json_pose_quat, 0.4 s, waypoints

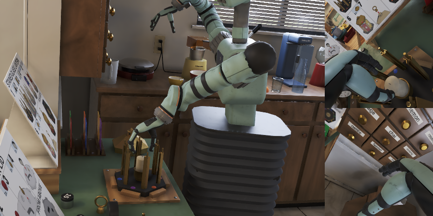R 346 -226 448, 0 0 -100, 100 0 0, 81, tips 13 -10 103, 18 89 104, 3 90 105. L 369 440 135, 0 -1 -100, -93 -36 0, 47, tips 13 -9 105, 18 -69 105, 3 -69 106. Base. Camera 340 1622 649, -2 -95 -30, -99 -2 11
{"right": {"position": [0.346, -0.226, 0.448], "rotation": [0.000, 0.707, 0.707, 0.000], "gripper": 0.081, "thumb": [0.013, -0.010, 0.103], "index": [0.018, 0.089, 0.104], "middle": [0.003, 0.090, 0.105]}, "left": {"position": [0.369, 0.440, 0.135], "rotation": [0.001, 0.823, -0.567, 0.003], "gripper": 0.047, "thumb": [0.013, -0.009, 0.105], "index": [0.018, -0.069, 0.105], "middle": [0.003, -0.069, 0.106]}, "base": [0.000, 0.000, 0.000]}

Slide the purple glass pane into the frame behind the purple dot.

{"left": {"position": [0.368, 0.440, 0.200], "rotation": [0.002, 0.823, -0.568, 0.003], "gripper": 0.048, "index": [0.018, -0.068, 0.105], "middle": [0.003, -0.068, 0.106]}}
